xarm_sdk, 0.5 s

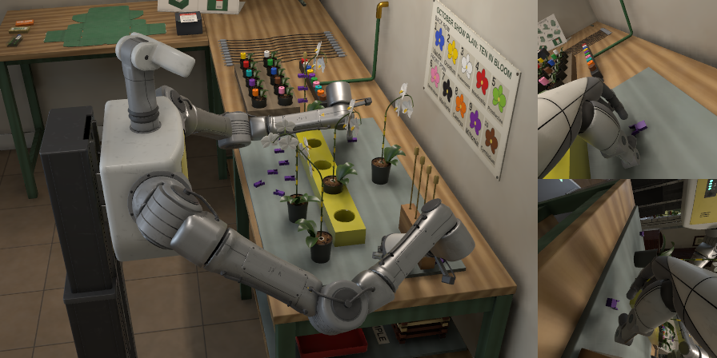R 638 -47 42, 14 69 -71, -98 21 0, 15, tips 16 29 122, 18 72 123, 7 47 81, -11 43 72. L 689 588 47, 20 -1 -98, -12 -99 -1, 17, tips 16 -27 122, 17 -74 124, 7 -47 80, -11 -43 71. Base. Camera 125 -1339 1163, 12 83 -54, 99 -16 -2
right.set_servo_cartesian([637.5, -47.3, 41.9, 179.7, 44.8, -102.3])
right.set_gripper_position(120)
right.move_thumb(16.1, 28.8, 122.4)
right.move_index(17.8, 72.3, 123.4)
right.move_middle(6.7, 46.8, 80.5)
right.move_ring(-10.7, 43.4, 71.6)
left.set_servo_cartesian([689.4, 587.5, 46.8, -179.5, -11.7, -6.7])
left.set_gripper_position(141)
left.move_thumb(15.8, -27.1, 122.2)
left.move_index(17.5, -74.3, 123.6)
left.move_middle(6.7, -46.8, 80.0)
left.move_ring(-10.9, -43.4, 71.4)
base.move(0.0, 0.0, 0.0)

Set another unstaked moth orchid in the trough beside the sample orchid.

right.set_servo_cartesian([637.1, -47.7, 42.3, 179.7, 44.8, -102.2])
right.move_thumb(15.8, 29.1, 122.3)
right.move_index(17.1, 72.7, 123.8)
right.move_middle(6.7, 46.9, 81.0)
right.move_ring(-10.7, 43.4, 71.9)
left.set_servo_cartesian([653.3, 478.0, 107.4, -170.9, -28.5, -28.8])
left.set_gripper_position(370)
left.move_thumb(12.0, -8.1, 133.7)
left.move_index(16.3, -95.3, 135.4)
left.move_middle(6.6, -46.8, 80.1)
left.move_ring(-10.9, -43.3, 71.5)
base.move(-0.1, 0.0, 0.0)
